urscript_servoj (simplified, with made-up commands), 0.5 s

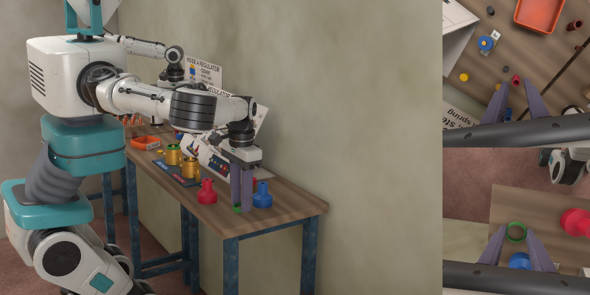R joints 108 81 -121 124 -95 77 -136, 345 -359 30, 0 0 -100, 2 100 0, 42. L joints 98 56 -107 92 94 -80 78, 491 338 56, 0 0 -100, -69 72 0, 32. Torso joints 254. Base. Camera -354 -1477 629, 47 82 -32, 87 -50 0
right: servoj([1.8898, 1.4066, -2.1174, 2.1637, -1.6601, 1.3472, -2.3704])
right: rq_move(172)
left: servoj([1.7142, 0.9854, -1.8643, 1.6095, 1.6386, -1.3940, 1.3682])
left: rq_move(191)
set_torso([0.254])
set_base([0.000, 0.000, 0.0000])

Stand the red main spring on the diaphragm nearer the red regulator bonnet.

right: servoj([1.9252, 1.1282, -1.9755, 2.1753, -1.4945, 1.4172, -2.1124])
right: rq_move(178)
